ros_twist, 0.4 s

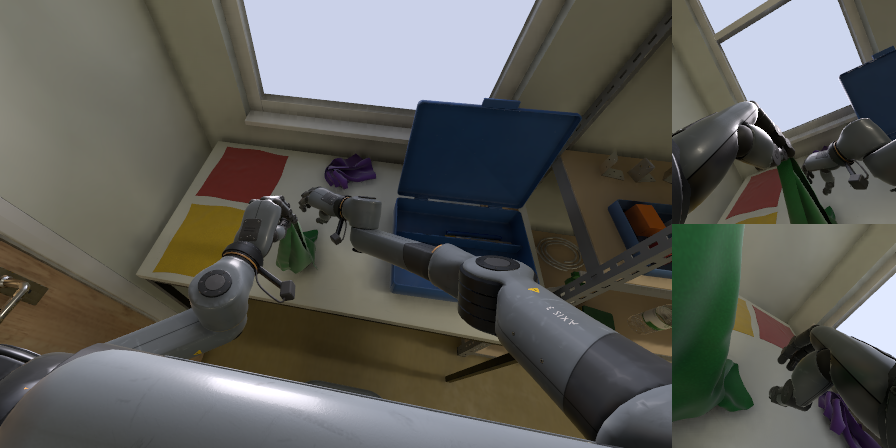R 606 168 863, 19 33 -92, 46 80 38, 36, tips 17 20 123, 26 73 124, 6 73 124, -15 73 121. L 435 162 1082, 63 -20 -75, -78 -14 -62, 0, tips 12 -46 122, 23 -42 122, 6 -56 128, -13 -48 121. Base. Head 10 56. Camera 120 12 1557, 55 10 -83, 17 -99 0

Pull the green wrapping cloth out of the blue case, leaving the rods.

right_twist: {linear: {x: 0.000, y: 0.000, z: 0.000}, angular: {x: 0.00, y: 0.00, z: 0.00}}
right_gripper: {position: 0.036}
right_thumb: {thumb_x: 0.000, thumb_y: 0.000, thumb_z: 0.000}
right_index: {index_x: 0.000, index_y: 0.000, index_z: 0.000}
right_middle: {middle_x: 0.000, middle_y: 0.000, middle_z: 0.000}
right_ring: {ring_x: 0.000, ring_y: 0.000, ring_z: 0.000}
left_twist: {linear: {x: 0.000, y: 0.000, z: 0.000}, angular: {x: 0.00, y: 0.00, z: 0.00}}
left_gripper: {position: 0.000}
left_thumb: {thumb_x: 0.000, thumb_y: 0.000, thumb_z: 0.000}
left_index: {index_x: 0.000, index_y: 0.000, index_z: 0.000}
left_middle: {middle_x: 0.000, middle_y: 0.000, middle_z: 0.000}
left_ring: {ring_x: 0.000, ring_y: 0.000, ring_z: 0.000}
cmd_vel: {linear: {x: 0.000, y: 0.000}, angular: {z: 0.000}}
head: {pan: 0.00, tilt: 0.00}
